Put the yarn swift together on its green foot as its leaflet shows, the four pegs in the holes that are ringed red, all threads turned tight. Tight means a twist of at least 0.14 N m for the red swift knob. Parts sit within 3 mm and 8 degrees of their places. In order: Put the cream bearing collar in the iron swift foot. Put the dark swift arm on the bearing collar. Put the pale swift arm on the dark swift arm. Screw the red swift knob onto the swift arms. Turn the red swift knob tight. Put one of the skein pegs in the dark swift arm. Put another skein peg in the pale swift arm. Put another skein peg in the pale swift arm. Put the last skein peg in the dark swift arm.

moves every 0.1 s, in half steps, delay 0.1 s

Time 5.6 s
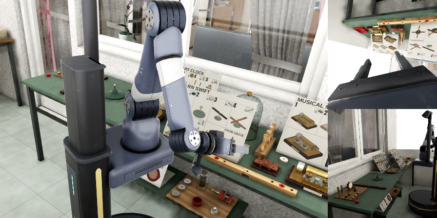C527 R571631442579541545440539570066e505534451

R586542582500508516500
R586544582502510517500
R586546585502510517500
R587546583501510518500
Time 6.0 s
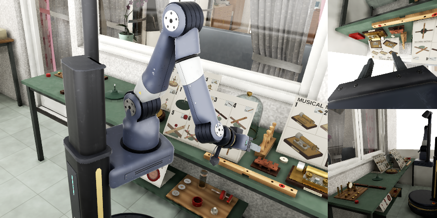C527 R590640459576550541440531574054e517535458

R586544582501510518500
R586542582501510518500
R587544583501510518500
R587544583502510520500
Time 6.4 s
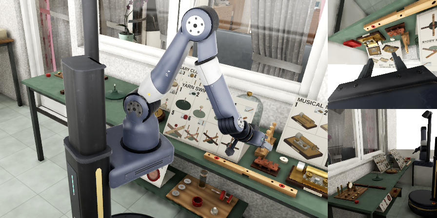C527 R609649477571560537441522578054e531538468

R586544585504510518500
R586542582502510517500
R579540577500508516500
R576536572500508516500
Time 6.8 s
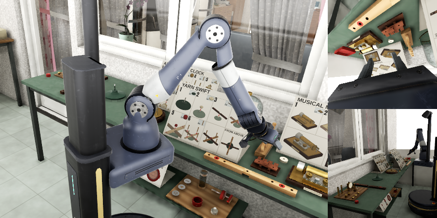C527 R627658495564569533444512582054e545545479

R568532563502508514500
R558528556503506510500
R550524549501504508500
R547524544499504507500
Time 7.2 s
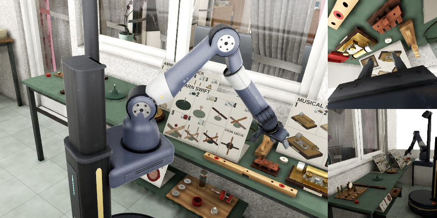C527 R641665508559575531447506585054e555554488

R545522543501504506500
R547522544502504507500
R547526547502504507500
R550532549501504508500
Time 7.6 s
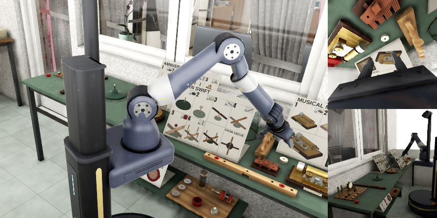C527 R651670518555578530449503586054e562562494

R551548552501504506500
R549562548500504503500
R531560532500502503500
R515548514
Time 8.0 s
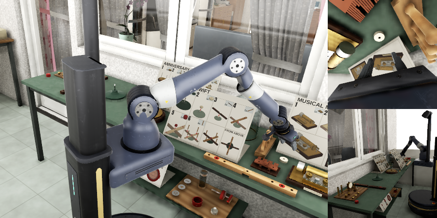C527 R662681529552580529451500587054e569576500

R502524501
R498510499
R498500499
hold
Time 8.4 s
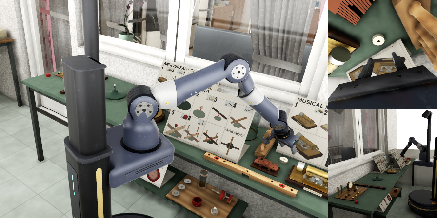C527 R663686530552580529451500587054e572582502

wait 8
R494518498
R492538497
R492554497
R492560497
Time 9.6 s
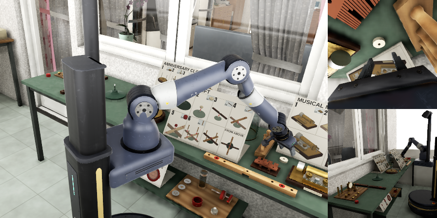C527 R662689529552580529451500587054e573584502

R494550498
R496530499
R498514499
hold
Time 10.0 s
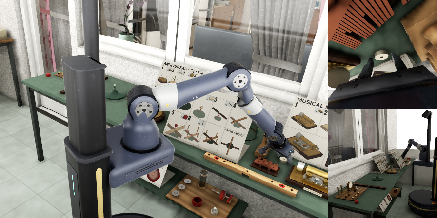C527 R662699529552580529451500587054e575591502

hold
hold
R497500500500500500472
hold
hold
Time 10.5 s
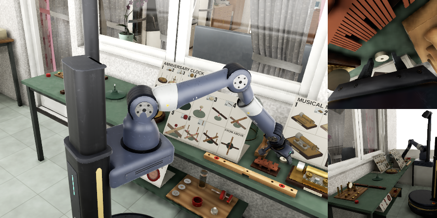C527 R662700529552580529451500587054e575591502

hold
hold
hold
R498488499
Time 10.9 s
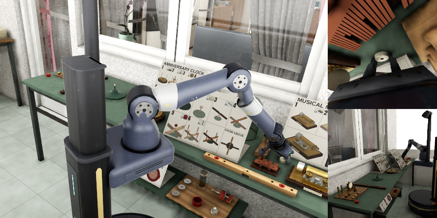C527 R662700529552580529451500587035e575591502

R498466499
R500434500501500498500
R500400500502502497500
R498380499502504494500
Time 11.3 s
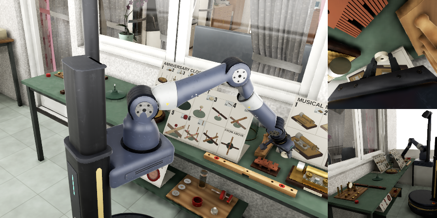C527 R662690529553580529452500587035e573586502

R497370500506506489500
R495366503510506485500
R489366504509506482500
R481368508508508483500
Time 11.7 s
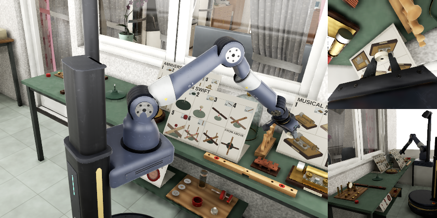C527 R661661529561573531455500589035e564566500

R469372514508508483500
R451384517510506485500
R427398525509504489500
R407426531508504493500
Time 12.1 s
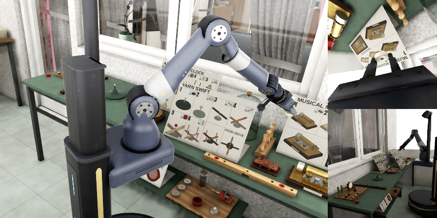C527 R652635533571563531460499592035e548549500

R388464539506502499500
R377490544503498505500
R376502548502496507500
R395504540
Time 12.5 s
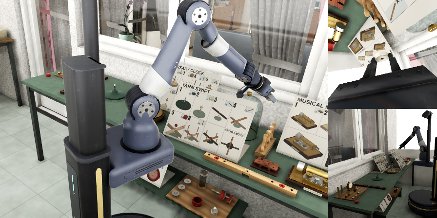C527 R629626541571562533461496592035e530536501

R435506525500498503500
R466508514500496503500
R474508510
R473504512502498501500
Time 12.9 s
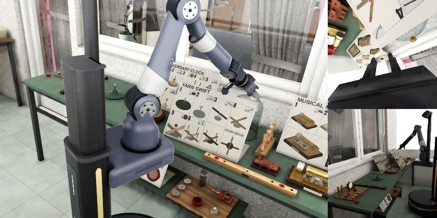C527 R615627547569564535459495591035e520532501

R473502512
R474504510
R474504510500498500500
R474504510
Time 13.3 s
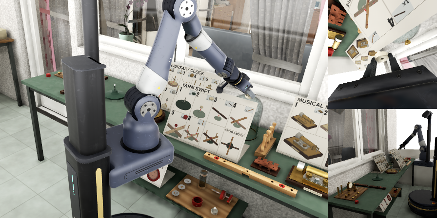C527 R610627550569564535459494591035e517531501

R461504518500496503500
R426504536500494503500
R396504556498490503500
R383504566498486503500
